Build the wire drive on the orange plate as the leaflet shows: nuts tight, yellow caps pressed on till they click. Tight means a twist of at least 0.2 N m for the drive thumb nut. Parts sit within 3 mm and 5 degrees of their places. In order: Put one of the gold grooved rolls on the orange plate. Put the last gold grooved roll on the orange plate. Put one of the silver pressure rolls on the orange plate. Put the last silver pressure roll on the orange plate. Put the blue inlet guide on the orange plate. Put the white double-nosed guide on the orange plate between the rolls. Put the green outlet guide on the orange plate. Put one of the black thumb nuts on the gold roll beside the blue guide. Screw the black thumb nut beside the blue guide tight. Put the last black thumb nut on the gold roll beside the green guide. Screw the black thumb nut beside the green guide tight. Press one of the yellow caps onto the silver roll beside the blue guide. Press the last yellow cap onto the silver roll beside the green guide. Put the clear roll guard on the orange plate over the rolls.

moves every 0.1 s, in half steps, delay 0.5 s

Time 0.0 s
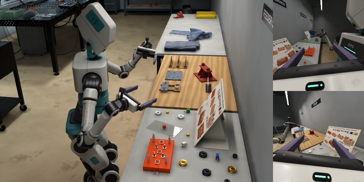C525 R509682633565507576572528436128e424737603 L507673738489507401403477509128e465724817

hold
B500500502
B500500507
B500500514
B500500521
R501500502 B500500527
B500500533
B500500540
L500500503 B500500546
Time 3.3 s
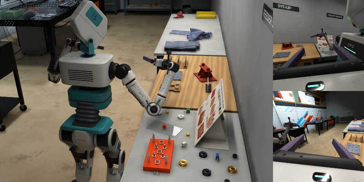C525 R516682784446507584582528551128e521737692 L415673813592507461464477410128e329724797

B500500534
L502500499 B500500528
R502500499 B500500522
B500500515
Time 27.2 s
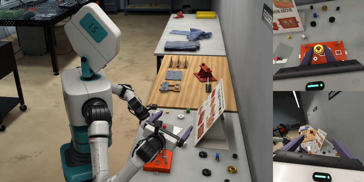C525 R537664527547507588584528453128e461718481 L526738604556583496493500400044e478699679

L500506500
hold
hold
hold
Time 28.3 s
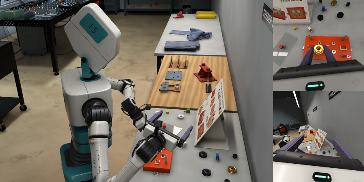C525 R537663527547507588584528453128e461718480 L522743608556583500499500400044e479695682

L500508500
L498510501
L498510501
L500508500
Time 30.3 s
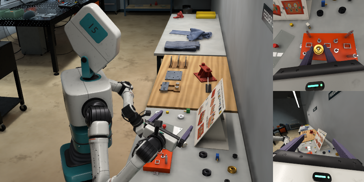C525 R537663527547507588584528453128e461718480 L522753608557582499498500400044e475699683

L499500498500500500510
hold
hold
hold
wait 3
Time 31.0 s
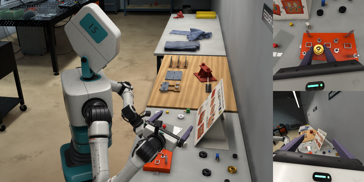C525 R537663527547507588584528453128e461718480 L522753608557582499499500400048e476699683

R516518508495504504460 L500476503
R535538518489508509460 L501448504
R551552526487512513460 L499428506e520460502
R561562529484514515500 L499416508e529432508
R566572532481516518460 L500408526501496502500e522430518
R570578534479518519475 L504412548501492502500e503444530
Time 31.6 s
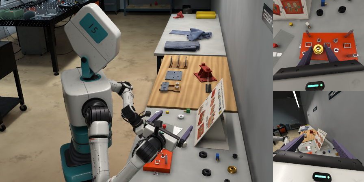C525 R539665528548509587583528452128e461718480 L522751608557582499498500400054e476698683

R573578534478518517500 L508434572500490500500
R573578534478518517500 L513458594500488500500
R573578534478520520500 L516480604500486500500
R570576534479520519500 L517496606500484500500
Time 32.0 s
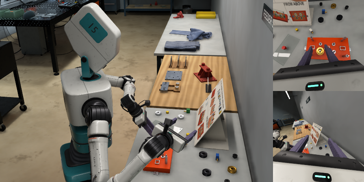C525 R552679535554525580574530440084e462715477 L522732611557582500500500400054e480686686

R567572531480518516500 L516504602500486500500
R563568529480516516500e577450498 L514504596502486499500
R563566525482516516500e581482525 L514504596502486499500
R561566523482518516500e579520552 L516504594500488500500
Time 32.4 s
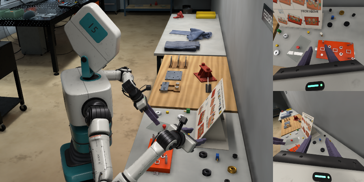C525 R568696543559546567561529426063e470705470 L524722631556582505508500400054e472679700

R562568527482518516500e581536574 L515504597500486500500
R566570532480518516500 L515504603500486500500
R567574534478518517500 L516504607500486500500
R568574535479518519500 L516506607502486499500
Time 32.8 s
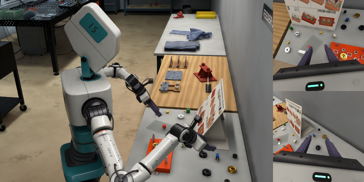C525 R584714550559564549546523414063e487695471 L528723655556582511520500402054e457678712

R567572534479518519500 L517504609502484499500
R562568533480516516500 L517504609500484500500
R553558529483514514500 L516504607500486500500
R543546522486512511500 L516504607502486499500
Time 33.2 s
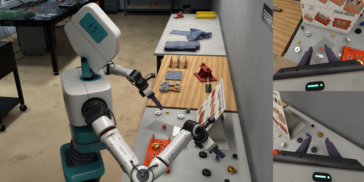C525 R596728556555577533534516407063e505702489 L531724676554583516529500404054e443675719

R532534515489510509500 L515504600502486499500
R519520511494506505500 L512502587502488499500
R511510507497502502500 L510502568502490499500
L505500549500492500500
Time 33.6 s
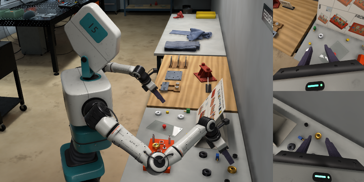C525 R610743563547587515521505402063e518701511 L534725700552582523540500408054e435674722

L503500530
L503500513502498499500
hold
hold
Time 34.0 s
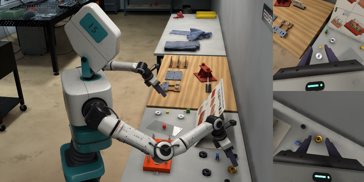C525 R615749566543590507517500401063e523698521 L537725720550582528548500413054e432673723

hold
hold
R492510496499502498500
R486522495
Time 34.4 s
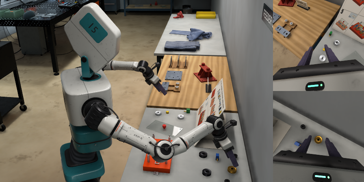C525 R615749566543590507517500401063e523698522 L538725724549582529550500414054e432673723

R492538496
R503548500
R507544502
R506532501
R503520500
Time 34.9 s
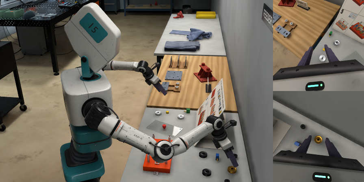C525 R614750565544590506516499401063e521700520 L538726724549582529550500414054e432673723

R501512502
hold
hold
hold
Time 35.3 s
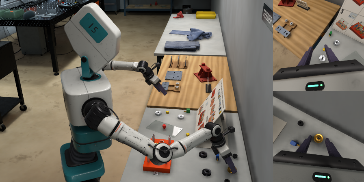C525 R614759565544590506516500401063e521702522 L538726724549582529550500414054e432673723

hold
hold
R502500499500500500460
R502500499500500500460
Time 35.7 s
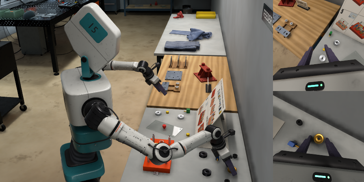C525 R615761565544590507516500401063e520702523 L538726724549582529550500414054e432673723

R500500500500500500460
hold
R500500500500500500460
R500500500500500500490
R500500500500500500490
R500500500500500500490
hold
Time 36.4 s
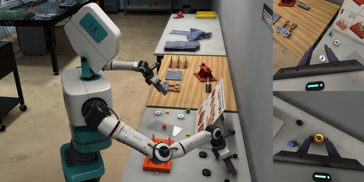C525 R615761565544590507516500401044e520702523 L538726724549582529550500414054e432673723

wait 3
R493478501
R482458504
R457454511
R430464517e477524467
R413472522
R404474524
R400476525
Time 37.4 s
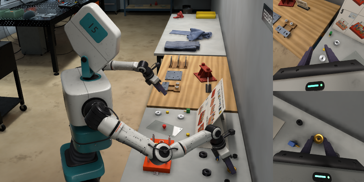C525 R614758565544590507516500401044e520702520 L538726724549582529550500414054e432673723

R400476525
R402476524e492498473
R401476527e505476468
R401476527e515464470
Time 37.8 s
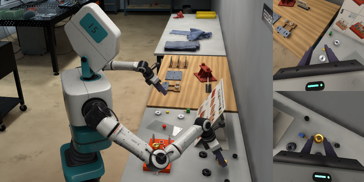C525 R595750570544589507516500401044e514707513 L538726724549582529550500414054e432673723

R400476525e520462480
R400476525e524462491
R400474525e528460503
R400474525e531460517
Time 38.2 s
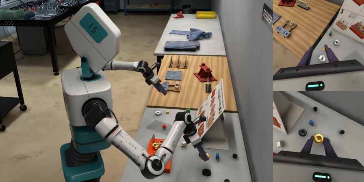C525 R575745575545589506516499401044e512707506 L538726724549582529550500414054e432673723

R403474525e535460528
R401476527e537462544
R403480525e538462554
R414500524e530468558
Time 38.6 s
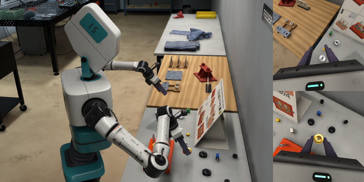C525 R553740580545589507516500401044e517699504 L538726724549582529550500414054e432673723

R430526521e521482552
R457540513e512488531
R481542502e505490506
R496532498e503490495
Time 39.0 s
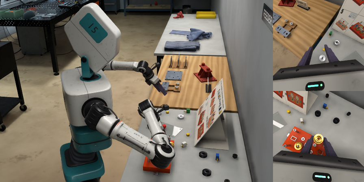C525 R529734586544589507516500401044e525690513 L538726724549582529550500414054e432673723

R500518500e503492498
Re503494500
R498500501
hold
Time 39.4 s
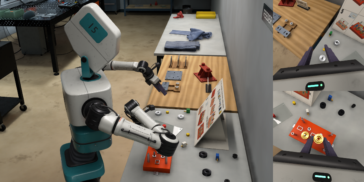C525 R519740589544590506516499401044e527687520 L538726724549582529550500414054e432673723

hold
hold
R497500500
R494504499500498500500e504490502
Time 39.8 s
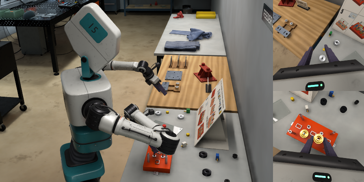C525 R518744589544590507516500401044e528686520 L538726724549582529550500414054e432673723

R492506499e507484505
R492504499e505488506
R493504498e504490505
R497504500e505486506
R500506500e505484506
R500508500e504488505
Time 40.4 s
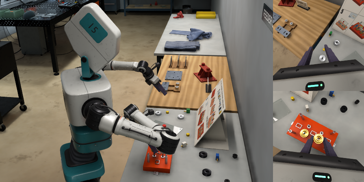C525 R518745589544590507517500401044e529684521 L538726724549582529550500414054e432673723

R500508500e501494504
R500508500e500500500
R500510500e500500500
R500510500e498504501
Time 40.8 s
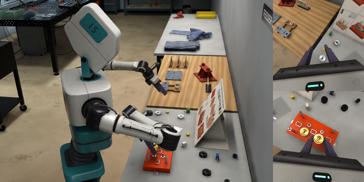C525 R516746589544590507517500401044e530682522 L538726724549582529550500414054e432673723

R500508500
R500508500
R500510500
R500510500
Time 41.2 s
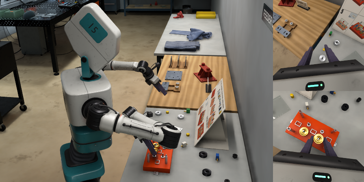C525 R516748588544590507516500401044e530681522 L538726724549582529550500414054e432673723

R500508500
R500508500
R500508500
R500508500
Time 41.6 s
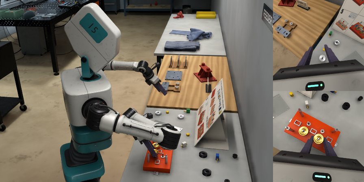C525 R516750589543590507516500401044e529682522 L538726724549582529550500414054e432673723

R499508498
hold
hold
R500498500
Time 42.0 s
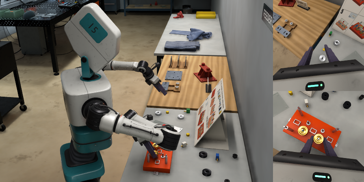C525 R517752589544590507516500401044e529684522 L538726724549582529550500414054e432673723

hold
hold
hold
hold
hold
